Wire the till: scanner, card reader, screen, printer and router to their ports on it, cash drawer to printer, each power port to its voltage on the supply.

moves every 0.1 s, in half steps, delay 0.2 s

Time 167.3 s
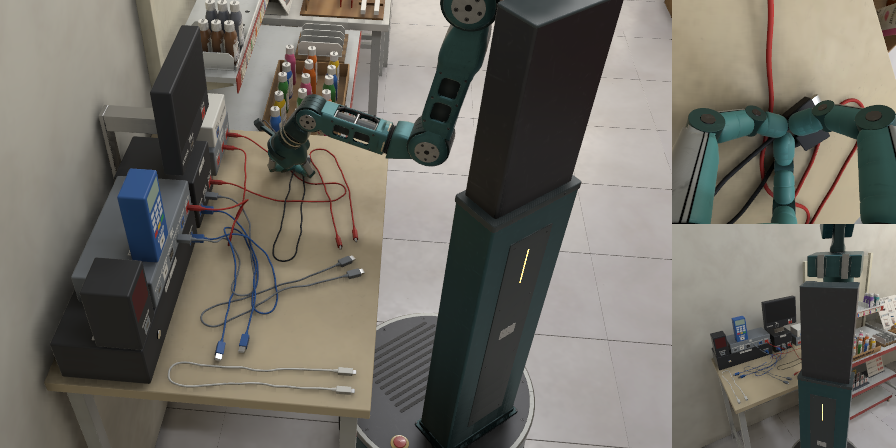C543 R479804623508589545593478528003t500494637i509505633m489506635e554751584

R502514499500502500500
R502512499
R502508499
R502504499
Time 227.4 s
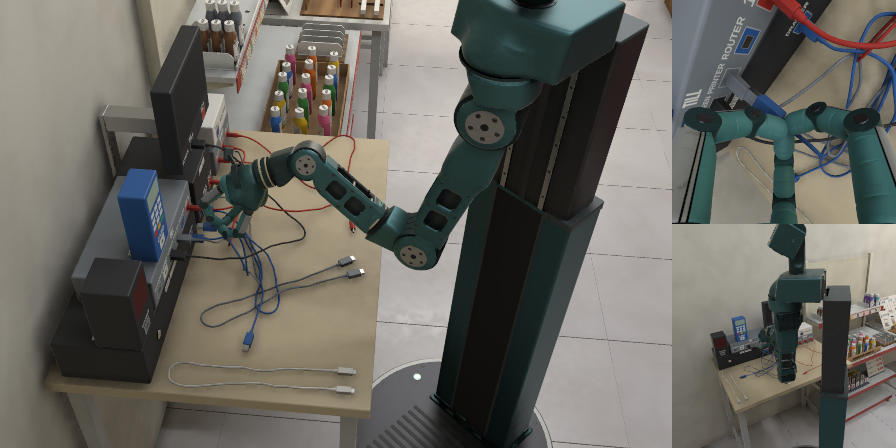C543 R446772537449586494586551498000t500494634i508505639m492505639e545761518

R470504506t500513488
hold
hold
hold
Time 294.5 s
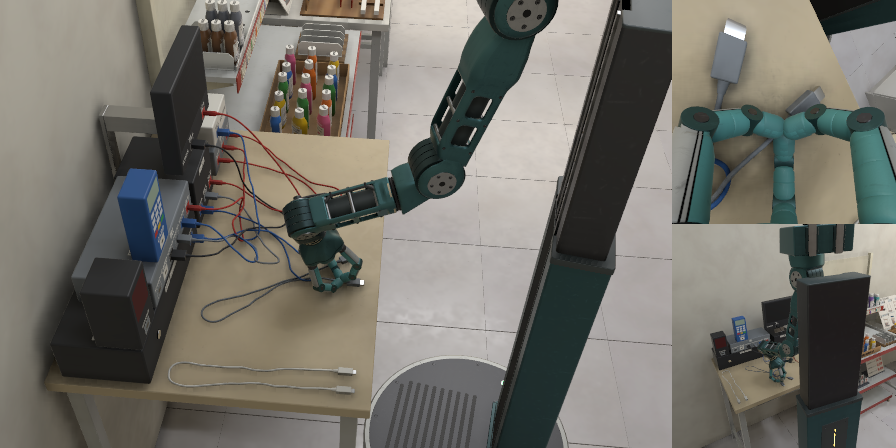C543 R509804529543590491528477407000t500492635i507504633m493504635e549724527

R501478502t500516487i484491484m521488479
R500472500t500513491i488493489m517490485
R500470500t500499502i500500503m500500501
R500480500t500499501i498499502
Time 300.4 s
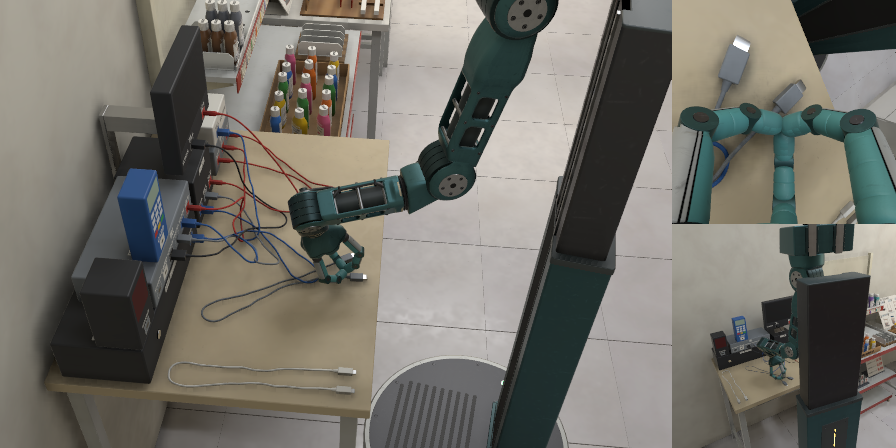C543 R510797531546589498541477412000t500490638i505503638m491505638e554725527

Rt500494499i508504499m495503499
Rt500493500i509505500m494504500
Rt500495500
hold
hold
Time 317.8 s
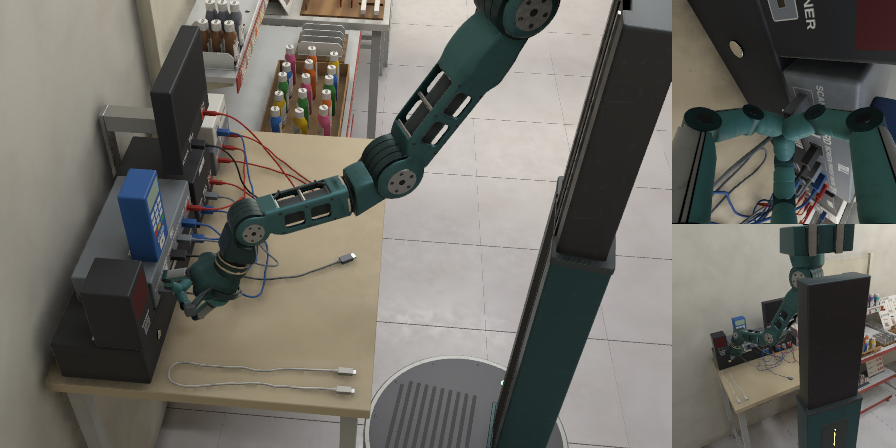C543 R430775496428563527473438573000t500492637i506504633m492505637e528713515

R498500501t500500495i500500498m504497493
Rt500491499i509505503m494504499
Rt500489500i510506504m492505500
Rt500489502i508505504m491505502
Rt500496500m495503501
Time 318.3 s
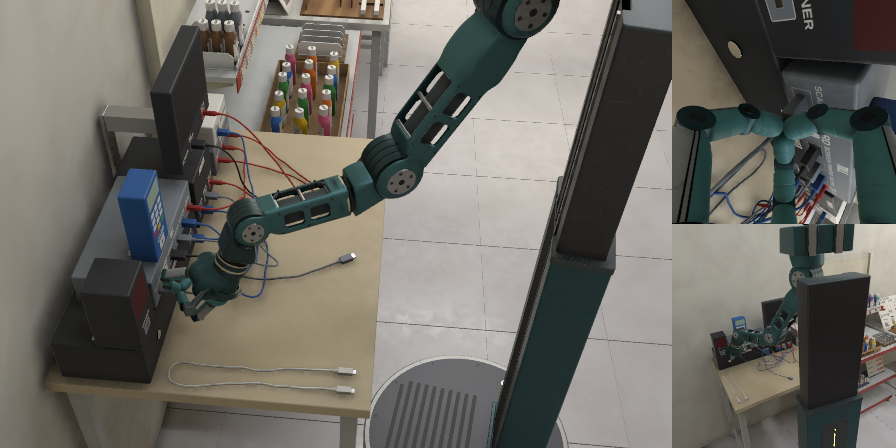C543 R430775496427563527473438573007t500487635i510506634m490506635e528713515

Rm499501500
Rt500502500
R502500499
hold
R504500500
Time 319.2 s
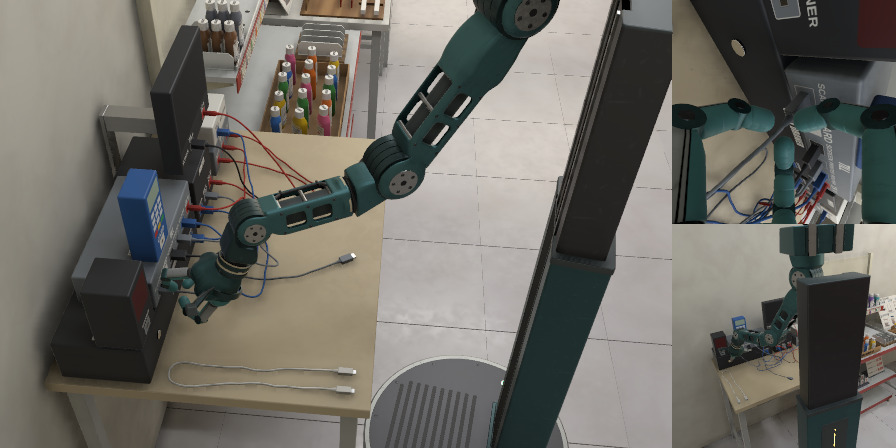C543 R431775496427563527473438573020t500482637i516509637m484509636e529714515

R528470489500498500500t500501500i499499500m502499500
R530470490504488500500t500503498i496498498m503498498
R527474493507476501500t500501500i499499500m501499500
R523482499512464502500
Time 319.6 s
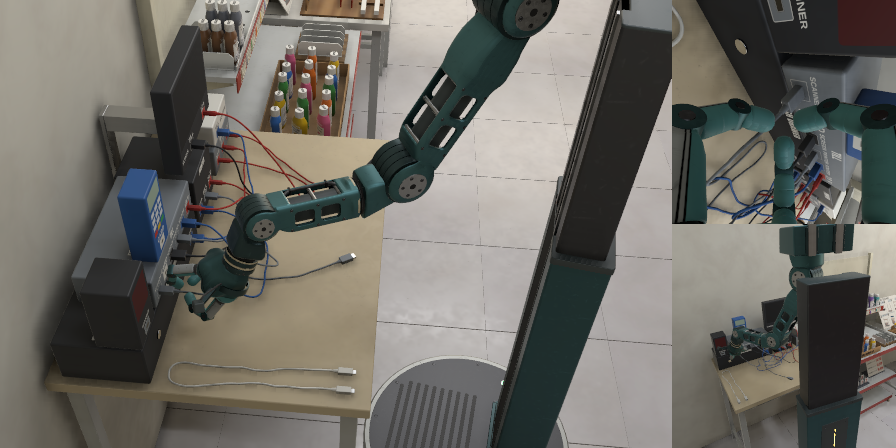C543 R435770494427563526472438573019t500482637i515509637m485509636e533716515

R519488505514454503500
R519496510517444504500
R520500512519440503500
R521502515519438503500
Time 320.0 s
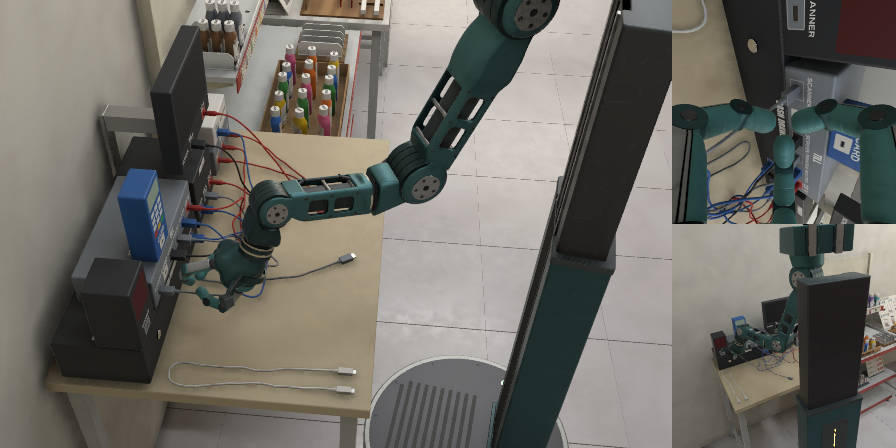C543 R440766493421560510455431557017t500483636i514508636m485508636e539720519

R525504518517436506500
R529510523517436506500
R530514527519436503500
R533514530519436503500
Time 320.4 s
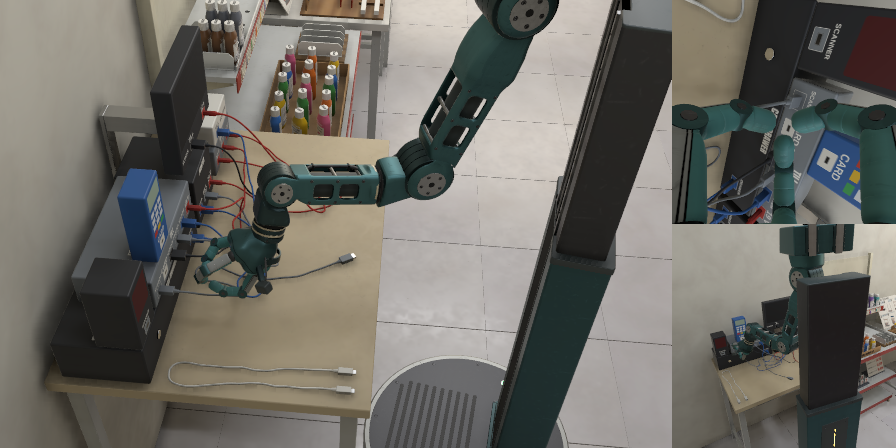C543 R445767496421558481439424523017t500483636i514508637m485508636e543722524

R537516533520436503500
R543518537523434504500
R543518539523434504500
R549520541525432503500
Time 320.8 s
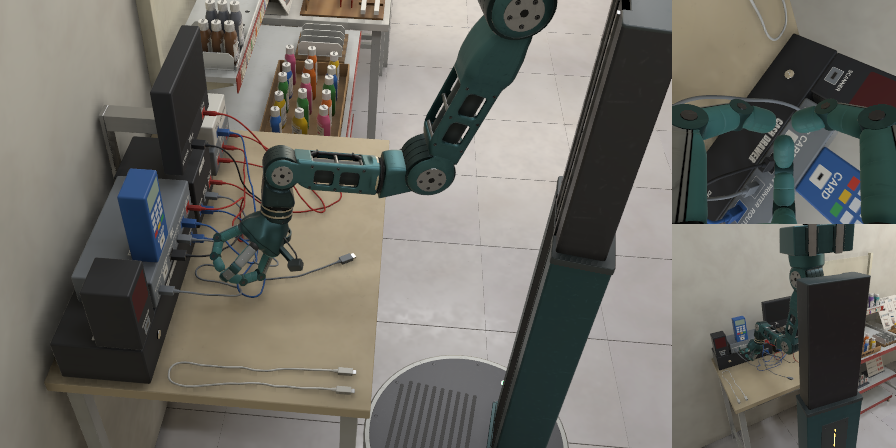C543 R452770502434561456439423483017t500483636i514508637m485508636e545723528

R551520542527430502500
R555518545530430501500
R557516546532428500500
R560516547534426499500
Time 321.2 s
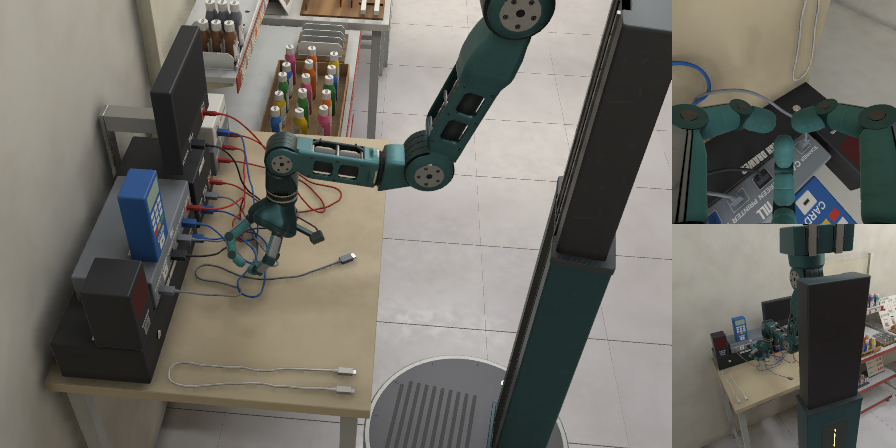C543 R463774510459570441458428444017t500483636i514508637m485508636e546723531

R562516548533424497500
R562514548535422495500
R561512549536424494500
R558510548538424491500
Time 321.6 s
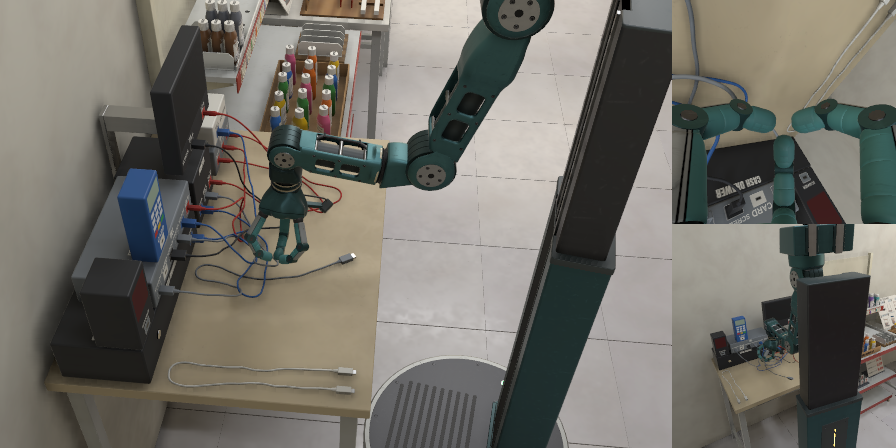C543 R477778520490584446495445416017t500483636i514508637m485508636e547723532

R559508545537424490500
R555506540536426488500
R552506537535430486500
R546504533533436487500
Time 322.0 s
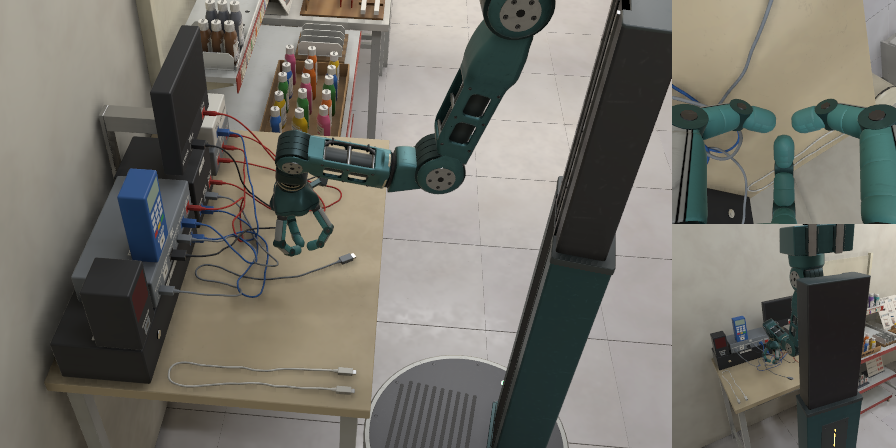C543 R490780530519594472540467414017t500483637i514508637m485508636e551724531

R540502529529442486500
R531502524525452488500
R525500518520464490500
R515500511511480496500
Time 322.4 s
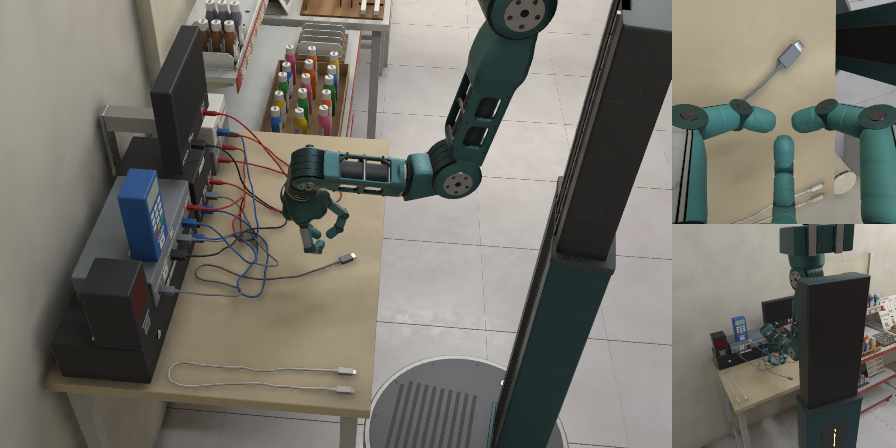C543 R499781538534594506571479433017t500483637i514508637m485508636e557726529

hold
hold
hold
R498504501
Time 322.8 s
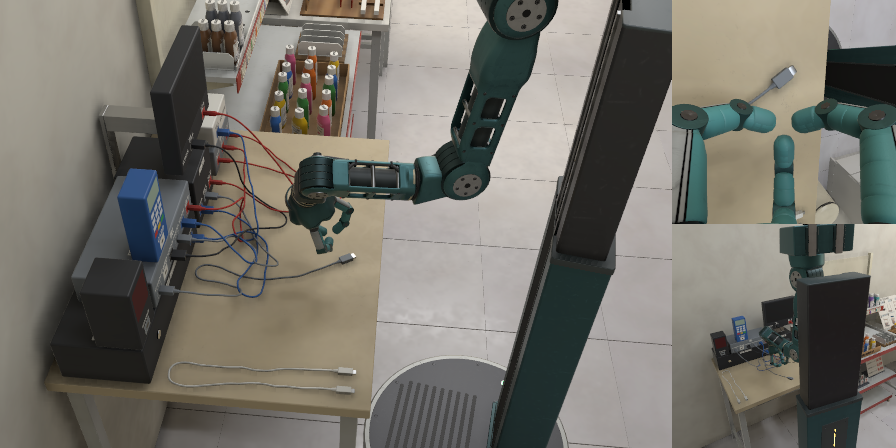C543 R502781540535592517579481441017t500483636i514508637m485508636e561726529

R500518500e497516499
R500534500e497534499
R502548499e500546500
R500548500e500546500
R500542500e498544501
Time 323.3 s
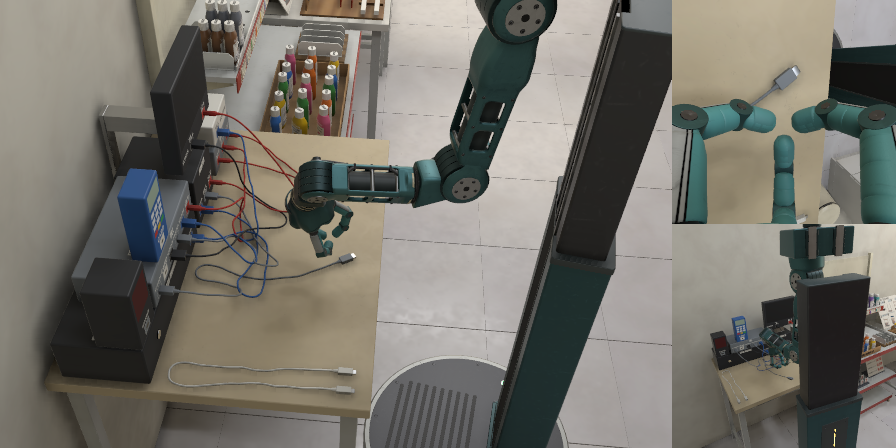C543 R502784540535592516578481441017t500483637i514508637m485508636e561729529

R500528500e497536499
hold
hold
hold
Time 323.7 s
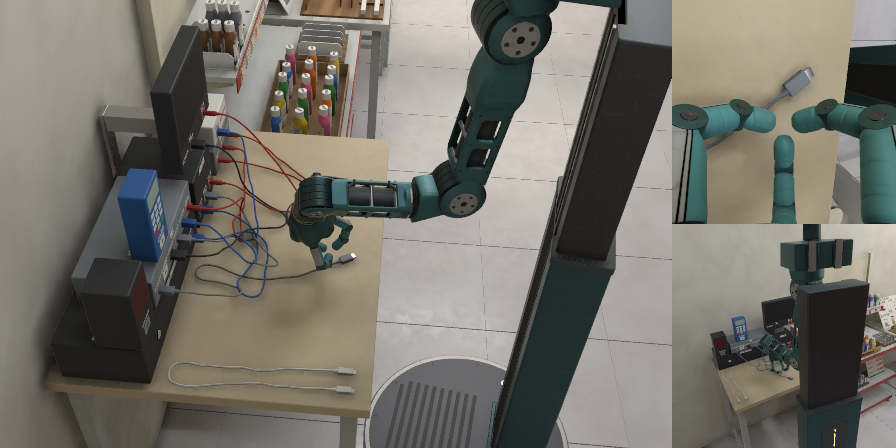C543 R502793540535592516578480441017t500483637i514508637m485508636e561738529

hold
hold
R511514511502498499500
R523530521502494499500
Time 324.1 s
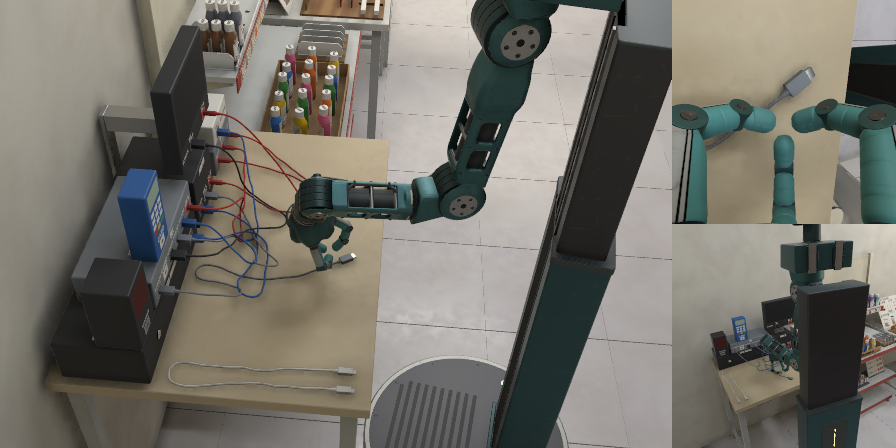C543 R502793540535592516578481441017t500483637i514508637m485508636e561739529

R523540521500492500500
R516540513500492500500
R507534506
R503530503
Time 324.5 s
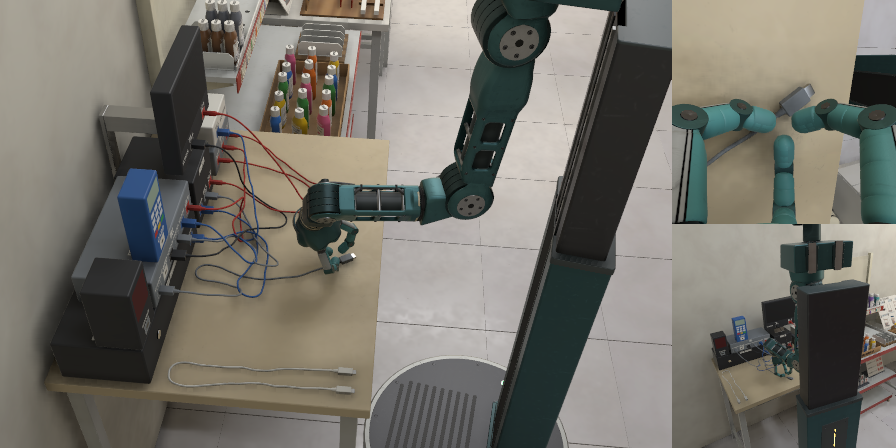C543 R506799543535592518581481444017t500483637i514508637m485508636e565739530

R500524500
R500518500
Rt500502501i498499501m501499501
Rt500503501i497498501m503498501
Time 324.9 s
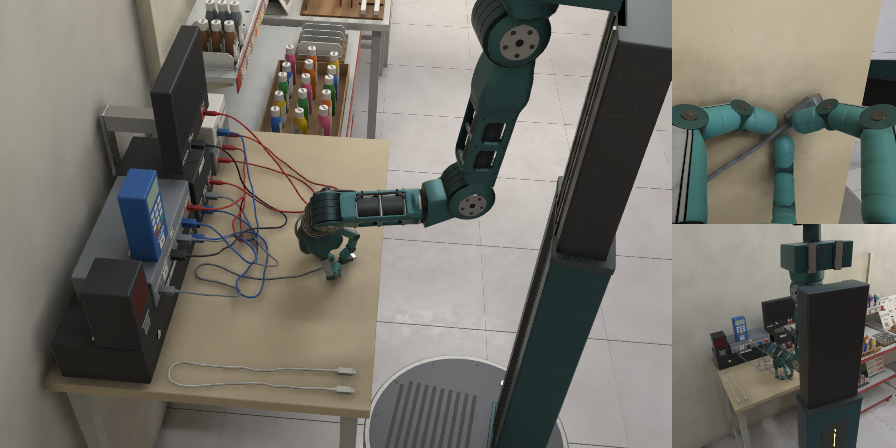C543 R506804544535592519581481445016t500484636i515508635m486508635e566739530

Rt500503501
Rt500504500m503498501
Rt500504501m503498501
Rt500504501m503498501
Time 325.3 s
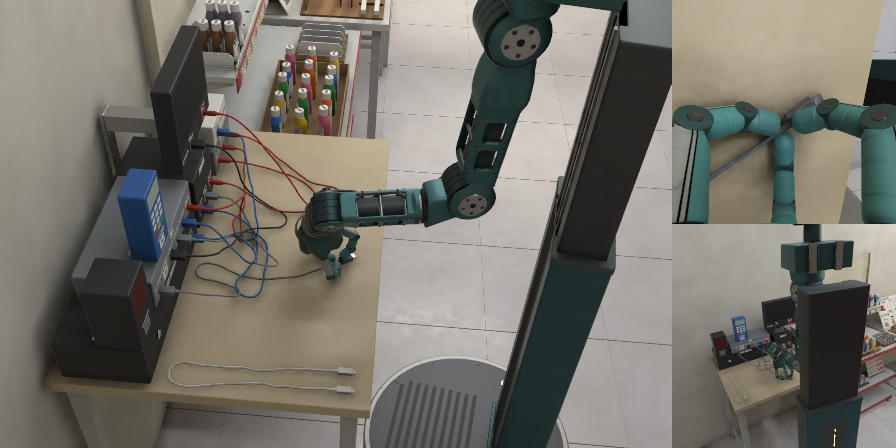C543 R506804544534592519581481445011t500488636i515509635m489506635e565739530

Rt500504501i501500502m501499501
Rt500505500m499501501
Rt500503497i496498498m504497497
Rt500503497
R502510499m505497497
R503508501i496498499m505497497
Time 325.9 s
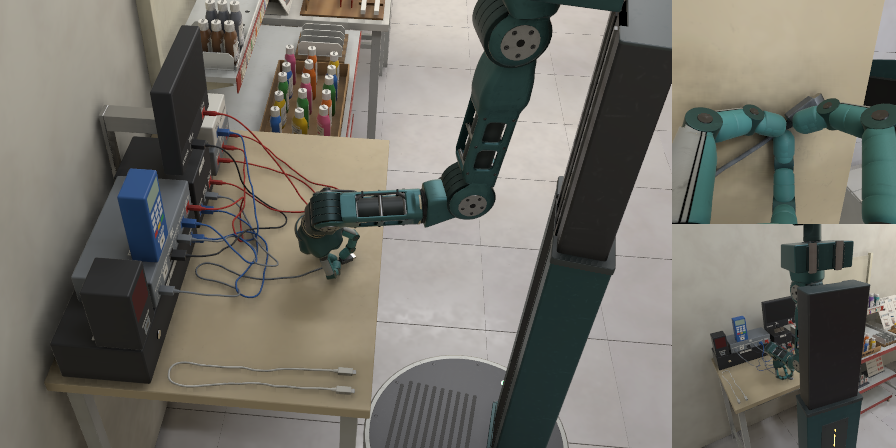C543 R506804544534592519582481445007t500492637i515509635m490505636e565739530

R503504501
R502500499t500505497i496498499m507496496
R502496499
R502488499t500506496i497498499m508495495
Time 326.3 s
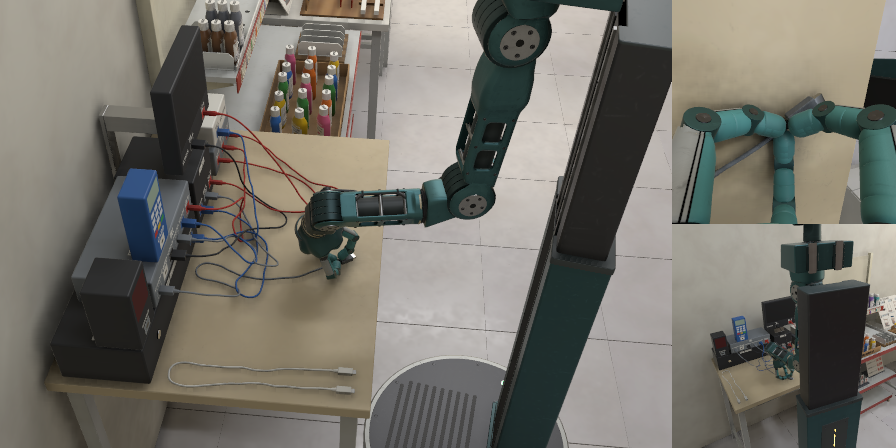C543 R506804544534592518581481445004t500492636i511506633m491505635e566739530

R501478502t500507495i497498499m509495494
R500472500i496498498m510494493
R500470500t500508495i496498498m511494493
R500478500t500509494i496497497m512493492
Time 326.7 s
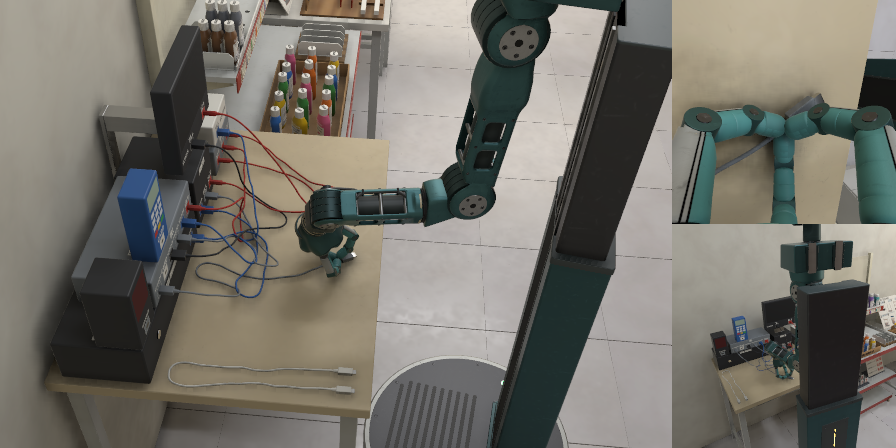C543 R506802544535592519581481445002t500493637i508505632m491505636e566739530

Rt500509493i495497496m513493491
Rt500510493i494497496
hold
R499500498500502500500m513492490
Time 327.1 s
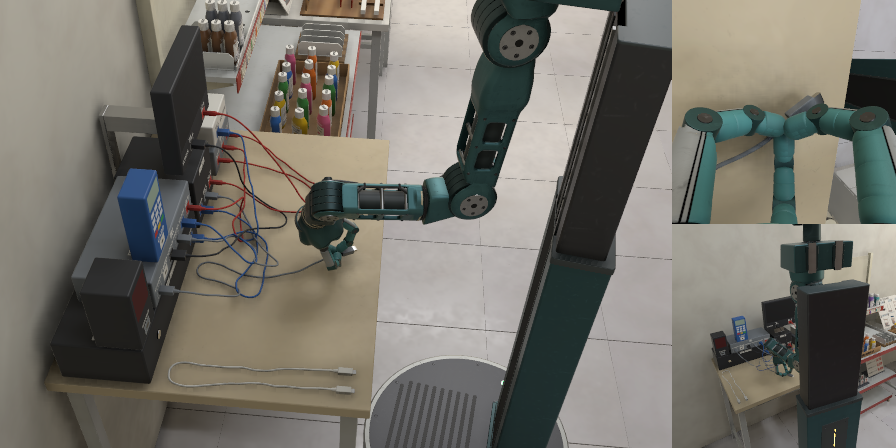C543 R506797544534592519581481445001t500493637i508504633m491505637e566739530

R503500492500512500500
R507500484500524500500
R511500474500540500500
R513500462500554500500
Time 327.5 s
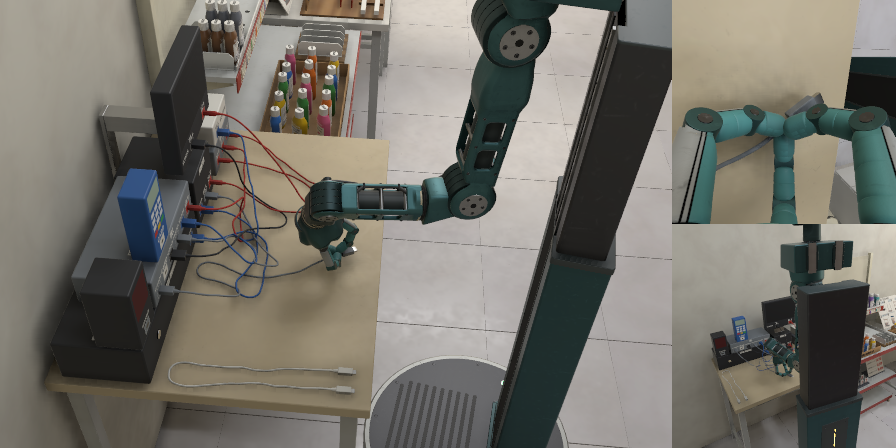C543 R507797543535592518580481443001t500493637i507504633m491505637e566739530

R511500452500566500500
R509500447500574500500
R506500446500578500500t500511492i493496495m515492489
R499498444496576501500i494497495m513492490
